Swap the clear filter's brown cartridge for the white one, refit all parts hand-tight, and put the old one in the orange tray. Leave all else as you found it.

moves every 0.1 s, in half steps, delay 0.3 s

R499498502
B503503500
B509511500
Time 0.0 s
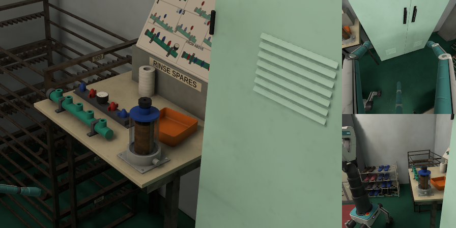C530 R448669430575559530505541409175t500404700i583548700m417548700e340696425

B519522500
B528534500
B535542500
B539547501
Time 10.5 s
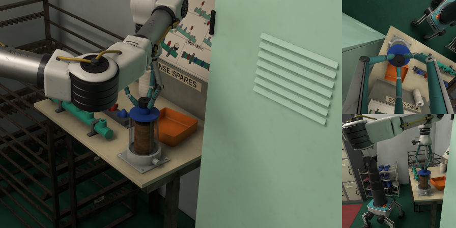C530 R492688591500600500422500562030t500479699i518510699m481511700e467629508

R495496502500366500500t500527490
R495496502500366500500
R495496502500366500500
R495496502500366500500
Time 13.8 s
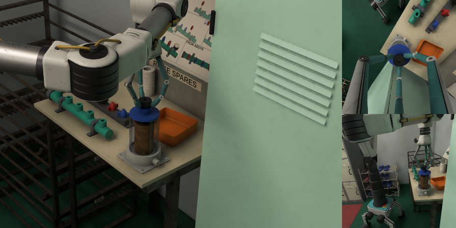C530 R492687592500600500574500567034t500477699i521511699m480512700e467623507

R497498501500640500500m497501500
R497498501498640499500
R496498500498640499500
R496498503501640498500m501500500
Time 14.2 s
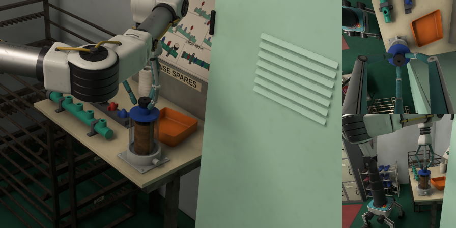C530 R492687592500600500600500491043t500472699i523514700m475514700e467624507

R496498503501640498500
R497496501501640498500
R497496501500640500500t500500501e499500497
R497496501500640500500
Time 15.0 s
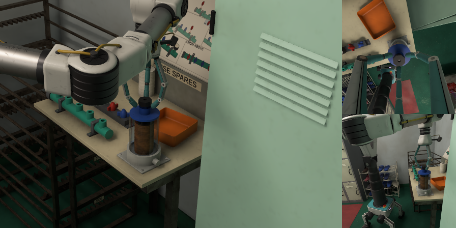C530 R492687592500600500472500404045t500471700i524514700m475514700e467626507

R497498501500638500500
R497498501498640499500
R497496501498640499500
R497496501500640500500
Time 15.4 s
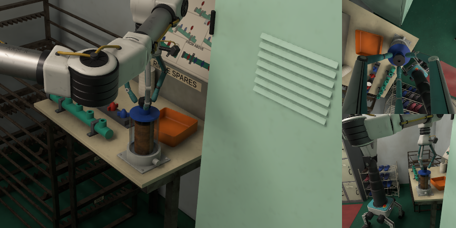C530 R492687592500600500415500447045t500471700i524514700m475514700e467627507

R497498501500640500500
R496498500500640500500
R497498501500640500500e500502500
R496496503500640500500t500504500i498498500m503498500
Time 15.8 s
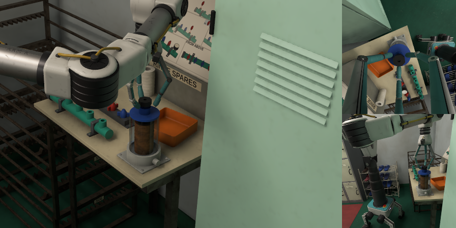C530 R492687592500600500407500536045t500471700i524514700m475514700e466629508

R497496501500640500500t500506500i496497500m505497500
R497496501500632500500t500506500i496497500m505497500
R497498501500594500500t500506500i495498500m505497500
Rt500501500i495498500m505497500
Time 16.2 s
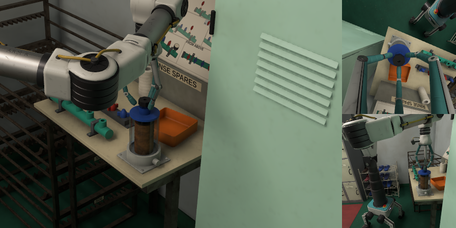C530 R492687592500600500454500589043t500472700i524514700m476514700e466629508

Rt500505498i494498498m506496498
Rt500513496i484492495m516490494
Rt500521493i475488490m525485489
R497498501500494500500t500522492i473487489m527483488
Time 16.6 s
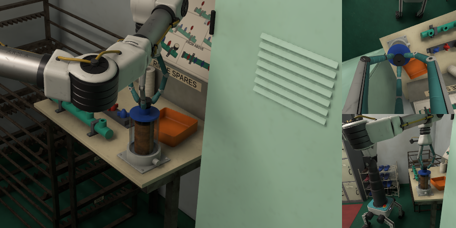C530 R492687592500600500513500599033t500477700i521511700m480512700e466630508

R497496501500458500500t500521493
R497496501500416500500
R497496501500384500500m526484489
R496496503500372500500
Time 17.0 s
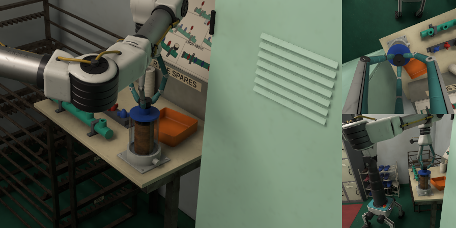C530 R492687591500600500512500599030t500479699i519510699m481511700e466630508

R496496503500370500500
R496496503501368498500
R496496503501368498500
R496496503500368500500
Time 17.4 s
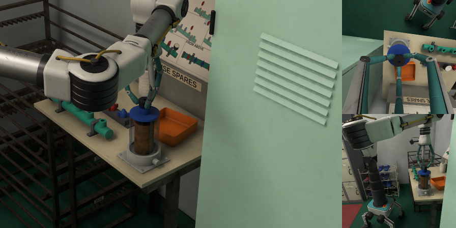C530 R492687591500600500458500591030t500479699i519510699m481511700e466629508

R496496503498370499500
R496496503498370499500
R495496502500368500500
R495496502500368500500i474488490
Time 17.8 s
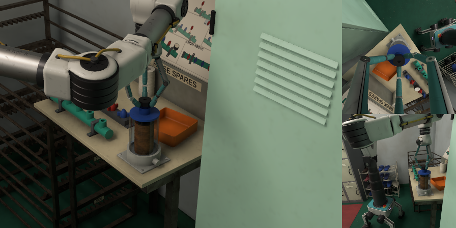C530 R492687591500600500406500535030t500479699i519510699m481511700e466628507

R495496502500368500500
R495496502500370500500
R495496502500370500500
R495496502500368500500
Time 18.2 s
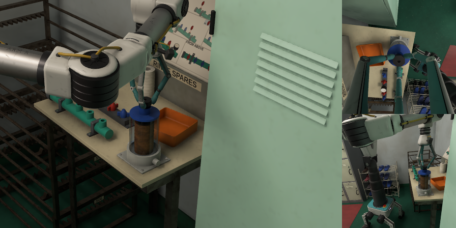C530 R492687591500600500409500460030t500479699i519510699m481511700e467627508

R495496502500368500500
R494496499500368500500e500492496
R494496499500370500500
R494496499500370500500
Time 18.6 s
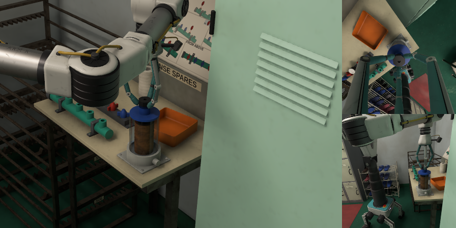C530 R492687592500600500463500407030t500480699i519511699m481511700e467626508

R496496500500368500500
R496496498500368500500
R496496498500368500500
R496496498500370500500
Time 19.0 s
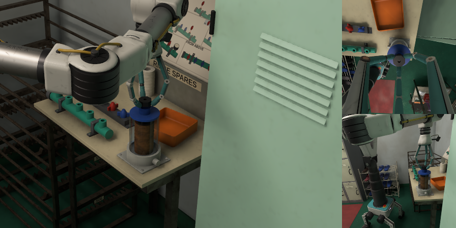C530 R492687592500600500538500408030t500480699i519511699m481511700e467625507

R496496498500370500500t500519494i474488490m528484488
R498496499500370500500
R498496499500368500500
R498496499500368500500
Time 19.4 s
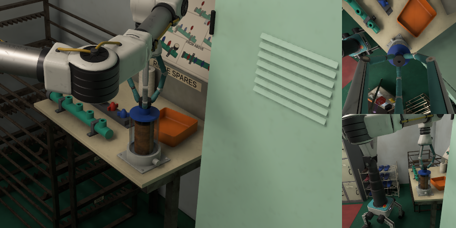C530 R492687592500600500595500470030t500480699i518511699m481511700e467624507

R498496499500368500500
R498496499500376500500
R498496499500412500500
hold
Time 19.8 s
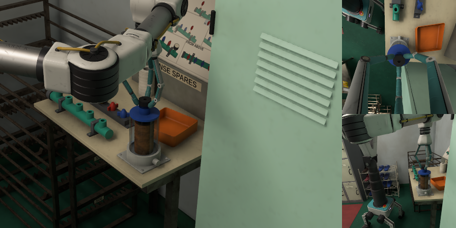C530 R492687592500600500593500537030t500480699i518511699m481511700e467624507

hold
R499496502
hold
Rt500514496i480491493m521488492
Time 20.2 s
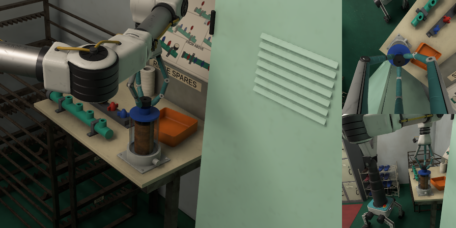C530 R492687592500600500558500581030t500480699i519511699m481511700e467624507

Rt500505499i493497498m507496498
R499496502498510499500t500499500i501500500m499500500
R499496502498550499500t500499500i501501500m499501500e500496500
R497498501500594500500t500499500i501501500m499501500
R497498501501626498500t500499500i501502500m498501500
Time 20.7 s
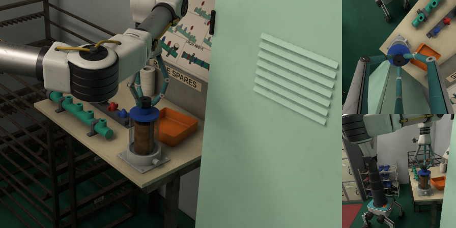C530 R492687592500600500558500581033t500478699i520511699m480512700e467624507

R496498500501636498500t500495500i503503500m495502500
R497498501500638500500t500494500i503502500
R496498503500640500500
R497498501500640500500t500499500i501500500
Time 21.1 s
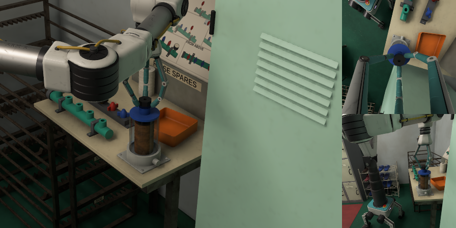C530 R492687591500600500591500541037t500476699i522512699m478513700e467623507

R497498501500640500500m500500499
R497496501500640500500e500500500
R497498501500640500500
R496496503501640498500
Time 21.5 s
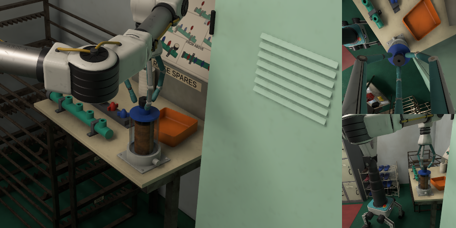C530 R492687592500600500592500461045t500471699i524514699m474514700e467624507

R496498503501640498500
R497498501500640500500
R497498501500640500500
R497498501500640500500
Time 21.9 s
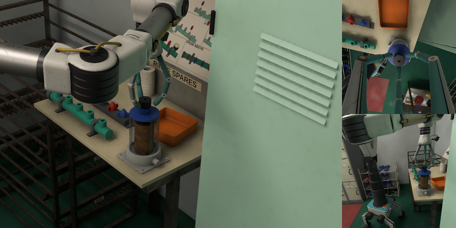C530 R492687592500600500524500403045t500471699i524514699m475514699e467625507

R496498500498640499500
R496498500498640499500
R497498501500640500500
R497498501500640500500
